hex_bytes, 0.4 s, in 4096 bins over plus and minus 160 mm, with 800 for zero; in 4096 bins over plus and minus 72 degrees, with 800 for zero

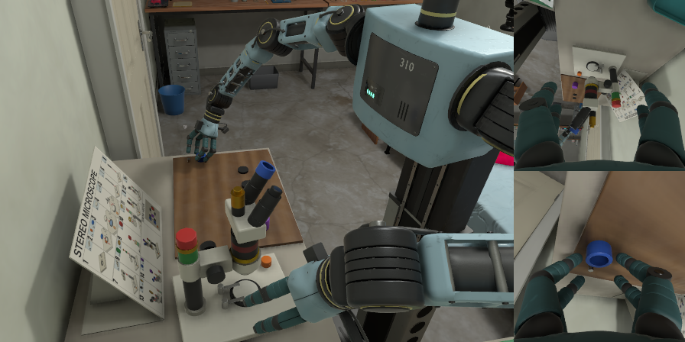R -206 770 1162, -39 87 -31, 62 0 -78, 45, tips 19 -31 131, 19 31 131, -19 30 131, -19 -30 131. L 63 464 339, -25 84 48, -89 0 -46, 112, tips 19 66 131, 19 -66 131, -19 -66 131, -19 66 131. Base. Camera 811, 1 59 81, 100 -1 0

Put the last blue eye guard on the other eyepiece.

805808808800800800CF180089C80080076E7FD80076B7FF8008927FF800800800800800800000800800800800800800800800800800800800800800800
